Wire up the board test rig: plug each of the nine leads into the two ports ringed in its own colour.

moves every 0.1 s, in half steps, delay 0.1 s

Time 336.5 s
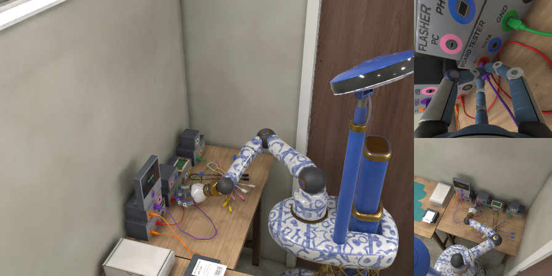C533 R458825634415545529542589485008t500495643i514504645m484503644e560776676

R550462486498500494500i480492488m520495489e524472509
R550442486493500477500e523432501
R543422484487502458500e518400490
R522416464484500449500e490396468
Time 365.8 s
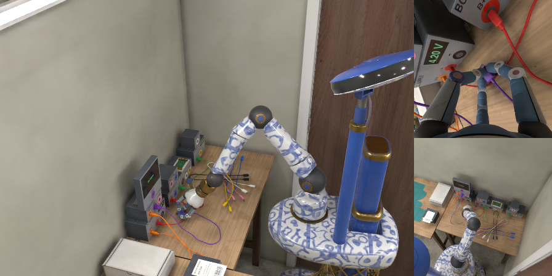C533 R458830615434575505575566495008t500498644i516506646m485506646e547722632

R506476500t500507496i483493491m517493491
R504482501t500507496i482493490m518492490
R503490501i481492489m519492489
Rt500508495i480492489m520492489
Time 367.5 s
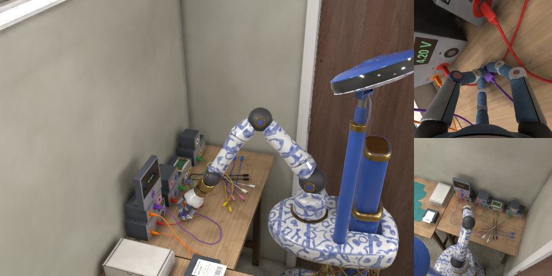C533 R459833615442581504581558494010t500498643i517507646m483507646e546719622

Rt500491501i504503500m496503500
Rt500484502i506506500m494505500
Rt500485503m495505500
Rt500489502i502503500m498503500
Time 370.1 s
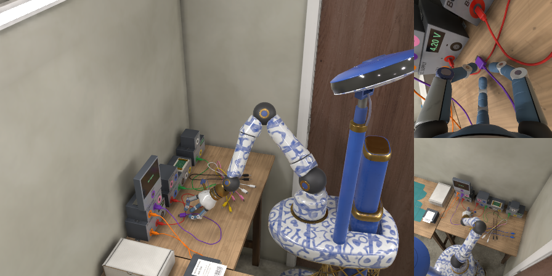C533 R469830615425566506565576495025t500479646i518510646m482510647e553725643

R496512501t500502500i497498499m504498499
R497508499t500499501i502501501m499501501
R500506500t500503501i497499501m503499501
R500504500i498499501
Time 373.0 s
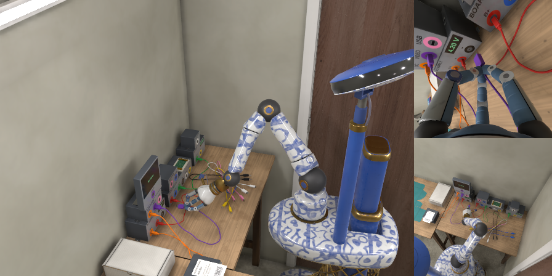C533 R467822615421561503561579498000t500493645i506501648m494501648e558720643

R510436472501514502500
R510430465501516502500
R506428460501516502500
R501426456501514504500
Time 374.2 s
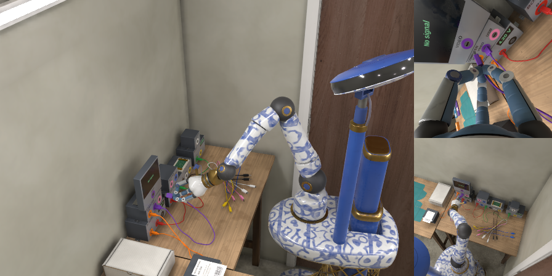C533 R457789593417555509553583482000t500493645i506501648m494501648e566705618

R475500502
R485500505
R492500502
hold
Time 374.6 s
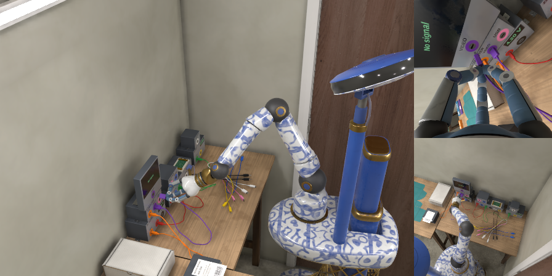C533 R451789594416554506553583481000t500493645i506501648m494501648e562708621

R498500501498500501500
hold
hold
hold
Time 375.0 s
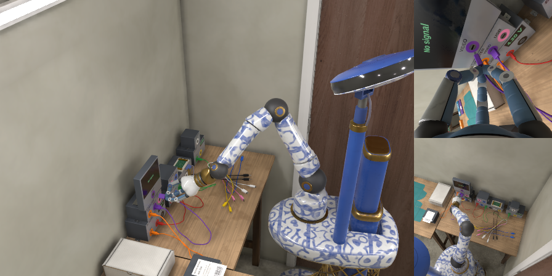C533 R450790594416554505553583481000t500493645i506501648m494501648e561708621

R500500500491500505500
R499500503482500508500
R496500508472500511500
R496502508466500511500
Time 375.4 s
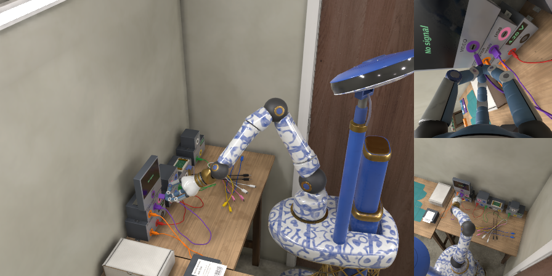C533 R450790594415552502550583476000t500493645i506501648m494501648e561709624

R496500508462500512500
R495500506462500514500e490562600
R495502506462500514500e486588614
R494502506462500514500e486610620
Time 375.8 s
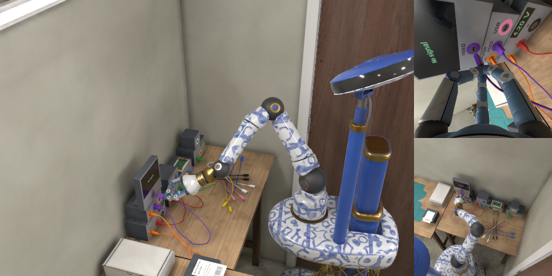C533 R449790595411544490543578455000t500493645i506501648m494501648e560718641

R496500508462500514500e489622611
R495500506467500515500e492624593
R495502506471500513500e493616571
R497502503476500510500e497594549
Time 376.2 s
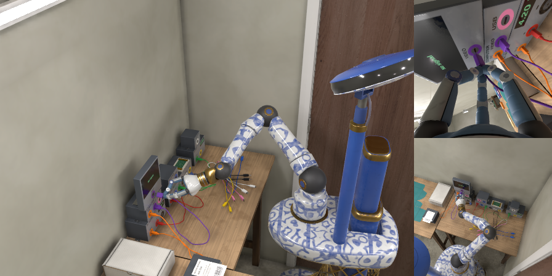C533 R448790595407531481536568436000t500493645i506501648m494501648e558740663

R499502503483500505500e500568532
R500502500490500503500
Re499526509
hold
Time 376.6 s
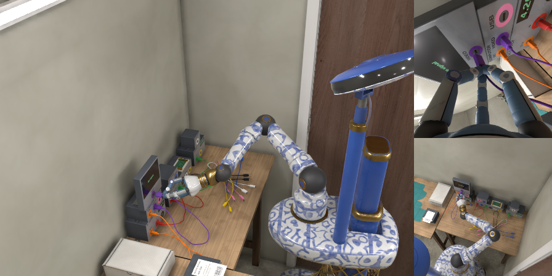C533 R448790596405524478532561427000t500493645i506501648m494501648e557755670

hold
hold
R500500500510500499500
R499498498520500496500
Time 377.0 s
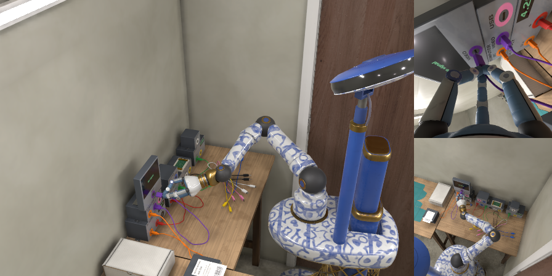C533 R448790596405523478532561427000t500493645i506501648m494501648e557756670

R499498496529498491500
R499498496534498489500
R497498499538498488500
R497496497540500487500
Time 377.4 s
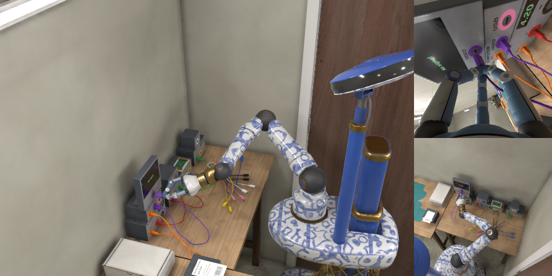C533 R447790596407532482536571440000t500493645i506501648m494501648e557743664

R499496496538500488500
R499498498538500488500
R499498498538498486500
R499498496538498486500
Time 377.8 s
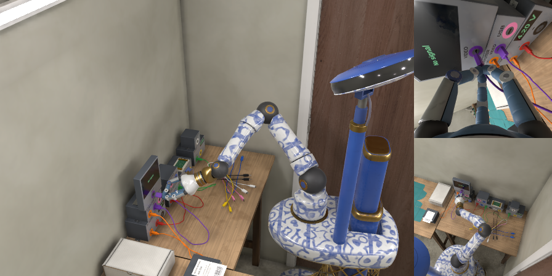C533 R447790596410543492543582461000t500493645i506501648m494501648e557726649

R499498496538500488500
R499498496538500488500
R499498496536498487500
R499498498532498488500
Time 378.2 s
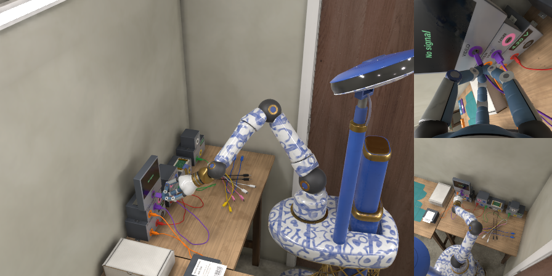C533 R447790595415552504551585484000t500493645i506501648m494501648e557716633

R499500498523500493500
R500500500513500496500
R500500500508500498500
hold
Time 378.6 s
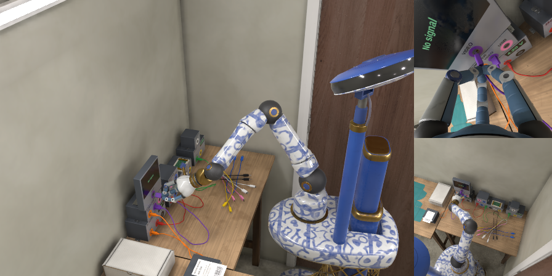C533 R446790595418556512556583499000t500493645i506501648m494501648e556713626

hold
hold
hold
R499500503
R499502504
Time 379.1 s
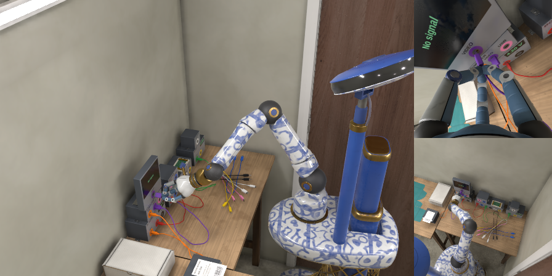C533 R446790595418556513557582500000t500493645i506501648m494501648e556713626

R497502505
R497500503
R494500502
R494500502
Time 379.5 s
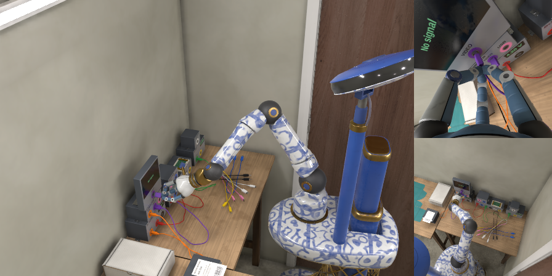C533 R446790596418556513557582500000t500493645i506501648m494501648e555713626

hold
R494500502
hold
hold
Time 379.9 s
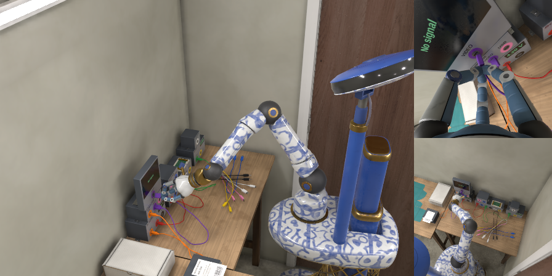C533 R445790596418556513557582500000t500493645i506502648m494501648e555714626

hold
R497500503491502505500
R497500505480502509500
R498500507473502513500
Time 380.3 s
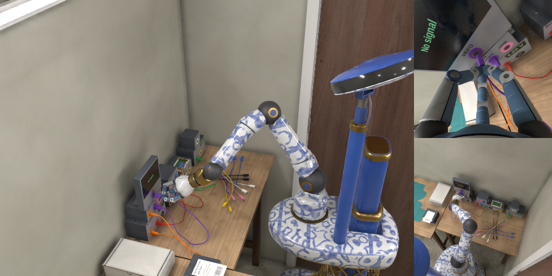C533 R445790596418555512556583498000t500493645i506502648m495502648e555714627

R497502505467502515500
R497502503465502515500
R497502505466502517500
R497502505466502517500
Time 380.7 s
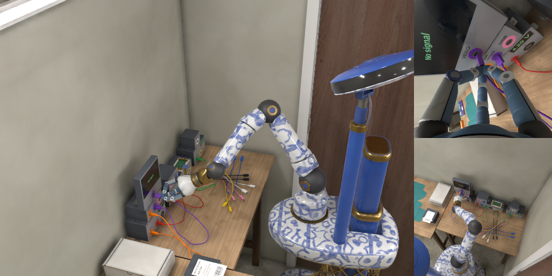C533 R445790596413549502548585479000t500493645i506502648m495502648e556717636

R495502504464502518500
R495502504466502517500
R495500504466502517500
R495502506468502517500
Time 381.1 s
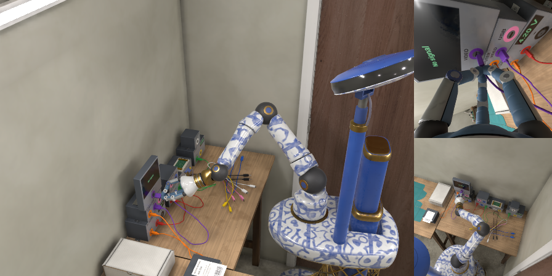C533 R446790596408538493537583458000t500493645i506502648m495502648e555729650

R495502506469502516500
R495500504476502512500
R495500504483502507500
hold
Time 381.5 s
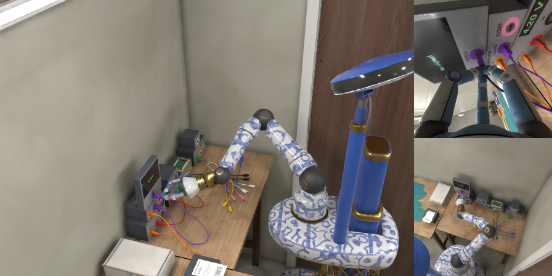C533 R446791596405527487529576441000t500493645i506502648m495502648e554742661

R494500502497500503500
hold
hold
hold
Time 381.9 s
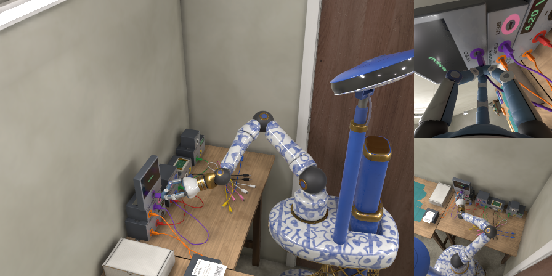C533 R446791596404525486528574439000t500493645i506502648m495502648e554745663

R499500503
R502500499502500499500
R506498498511500496500
R505496496524500490500
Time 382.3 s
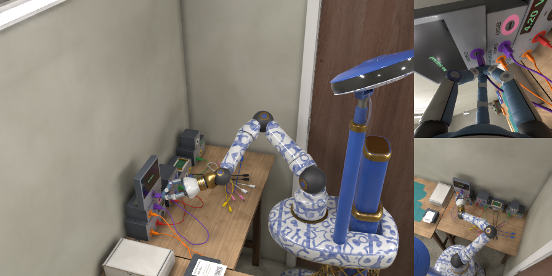C533 R446791596404525487528574439000t500493645i506502648m495502648e554745663

R503494495535498485500t500506497i485493491m516492490
R500494494545498482500t500505498i487494492m515493491
R499494496548500480500t500506497i485493491m516492490
R499494496548500479500t500508496i483492489m518491488
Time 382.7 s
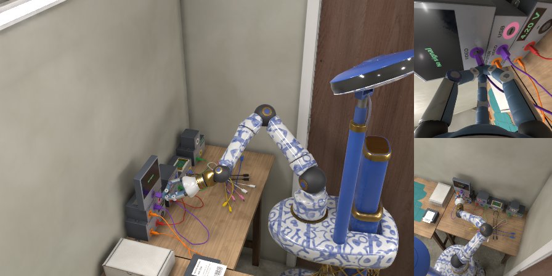C533 R446790596407536493536583457000t500493645i506502648m494502648e555730652

R499494498546500479500t500509495i482491488m520490487
R501494496546498479500t500510495i480491487m521489486
R501494496546498479500
R499494496546500479500
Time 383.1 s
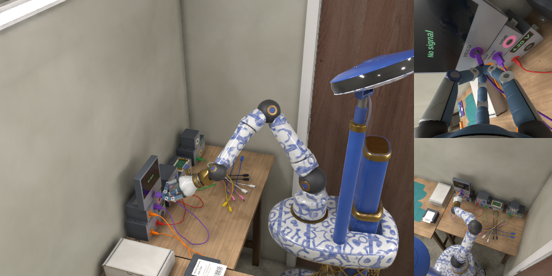C533 R446790596413549507548587487000t500493645i506502648m495502648e556715632

R499496496546500479500t500510494
R499498496546500479500
R499500496541500483500t500508496i482492489m519491488
R499500496533500485500t500507497i484493490m517492489
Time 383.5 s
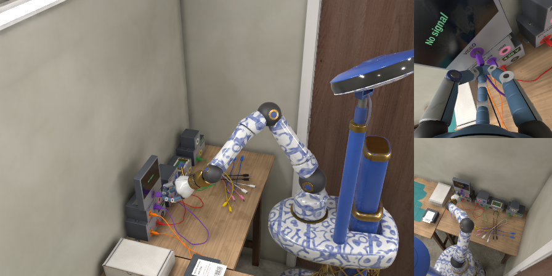C533 R446789595421557524560578514000t500493645i506502648m495502648e554712620

R500500500518500492500t500503499i489495494m512494493
R500498500
R499500503502500499500
R498500501
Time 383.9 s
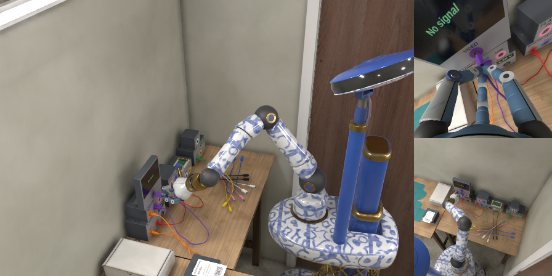C533 R446789595425558532566571525000t500493646i506502648m494502648e551713616

hold
hold
R498498501
R496498501
R496500501
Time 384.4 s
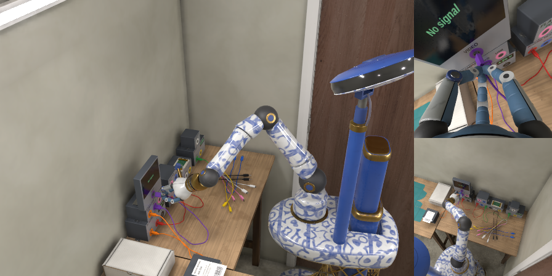C533 R446789595425558532566571526000t500493646i506502648m494502648e551714616

R497500503
R495500504
R495500504t500505498i488495493m514494492
R494500502t500506497i486494492m515493491
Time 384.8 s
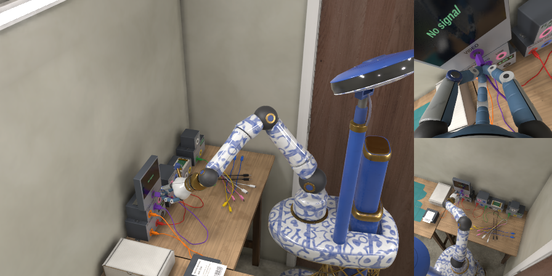C533 R445788595425558532566571526000t500493646i506502648m494502648e550714617

Rt500507496i484493490m517492489
Rt500508496i483491489m519490488
Rt500509495i481490488m520489487
R497500503t500510494i480490486m522489485
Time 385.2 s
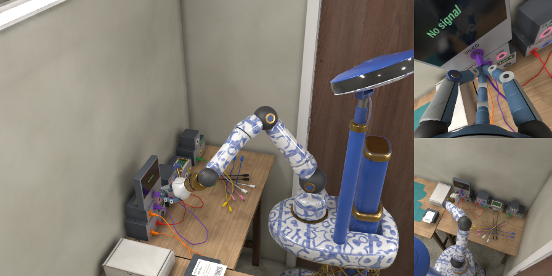C533 R445788595425558532566571526000t500494645i506502648m494502648e550714617

R499500503
R503500501498500501500
R504502501485500505500
R505502503474500510500
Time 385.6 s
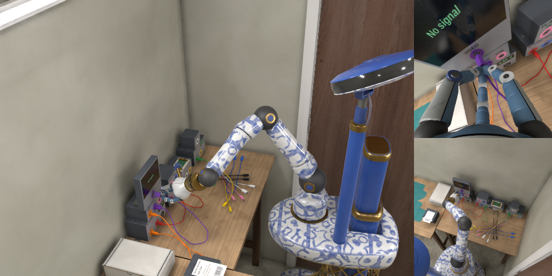C533 R445789595425558532566571525000t500494645i506502648m495502648e551714617

R503502503468500512500t500506497i485492490m517491489
R501502502471500509500t500503499i489495494m513494493
R497504503480500504500
R495502504492500502500
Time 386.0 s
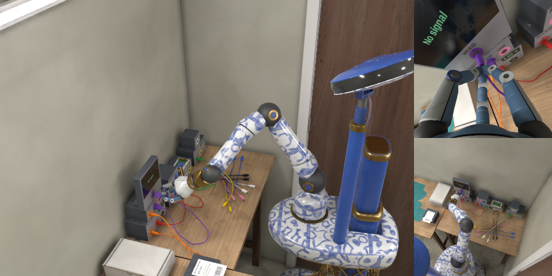C533 R446789595421557521560579511000t500493645i506502648m494502648e554712620

R494500502
R494500502i487494493m514493492
R494500502t500506497i486493491m516492490
Rt500507496i484492490m517491489
